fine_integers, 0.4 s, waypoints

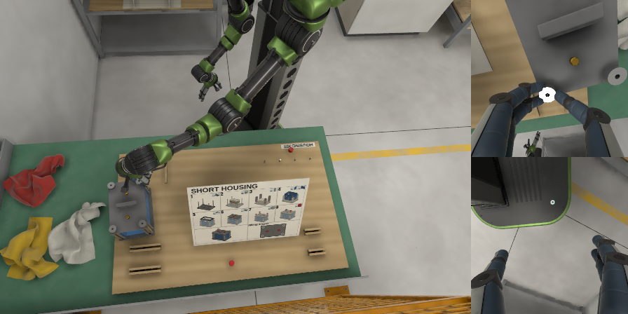R 129 -222 548, 0 0 -100, 100 0 0, 126, tips 0 -75 146, 12 74 147, -12 74 147. L 773 212 1006, 0 0 -100, 66 -76 -1, 14, tips 0 15 144, 12 -17 146, -12 -15 146. Base. Camera 779 688 2075, -30 -29 -91, -79 62 7
12858,-22203,54846,-22207,-22217,-13,12610,0,-7488,14558,1151,7371,14671,-1151,7370,14671,77260,21216,100612,-29376,-10974,49,1403,0,1540,14437,1152,-1691,14602,-1151,-1454,14591,0,0,0

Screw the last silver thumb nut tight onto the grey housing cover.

12847,-22216,54842,-22215,-22225,1,12610,0,-7483,14560,1152,7360,14675,-1151,7360,14675,77297,21337,100707,-29449,-10812,17,2243,0,2032,14484,1151,-2174,14645,-1152,-1884,14629,2,-7,-5
